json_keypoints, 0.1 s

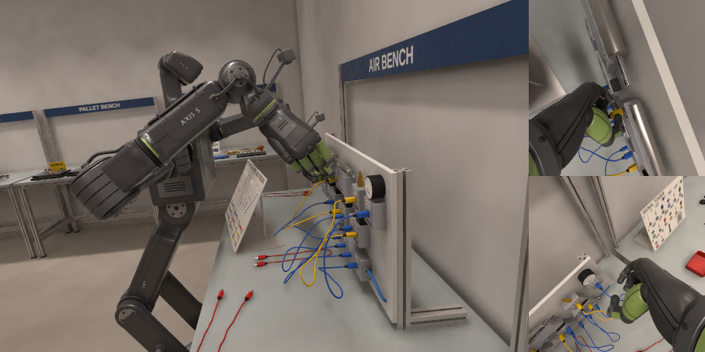R 409 -442 415, 44 54 -71, 46 -82 -34, 14, tips 17 27 106, 17 67 108, 6 44 74, -10 40 66, -21 39 60. L 506 -108 264, 52 -55 -65, -8 -79 61, 1, tips 19 -36 106, 18 -59 111, 6 -45 63, -11 -43 56, -22 -42 51. Base. Camera 306 -1061 554, -2 97 -25, 99 -1 -11
{"right": {"points": [356.1, -506.5, 500.5, 401.5, -427.6, 420.5, 417.0, -455.7, 408.9], "thumb": [17.0, 26.5, 106.1], "index": [17.5, 67.3, 107.7], "middle": [5.9, 44.0, 74.3], "ring": [-10.0, 40.3, 66.5], "little": [-21.5, 39.0, 60.0]}, "left": {"points": [444.5, -41.9, 342.7, 505.6, -116.8, 270.8, 507.3, -100.1, 257.9], "thumb": [18.7, -35.6, 106.2], "index": [18.2, -58.8, 110.7], "middle": [6.3, -44.8, 62.7], "ring": [-10.5, -42.8, 56.1], "little": [-21.8, -42.1, 50.9]}, "base": [0.0, 0.0, 0.000]}

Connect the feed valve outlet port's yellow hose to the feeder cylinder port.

{"right": {"points": [356.5, -506.9, 500.1, 402.0, -428.0, 420.2, 417.5, -455.9, 408.6], "thumb": [17.0, 26.4, 106.2], "index": [16.7, 67.1, 107.4], "ring": [-10.0, 40.3, 66.6], "little": [-21.1, 39.1, 60.3]}, "left": {"points": [428.7, -44.6, 338.3, 489.3, -122.1, 268.3, 491.5, -100.5, 251.7], "thumb": [17.7, -30.6, 107.2], "index": [17.2, -63.8, 110.7], "middle": [6.3, -44.8, 62.6], "ring": [-10.7, -42.9, 55.9], "little": [-21.4, -42.2, 50.8]}}
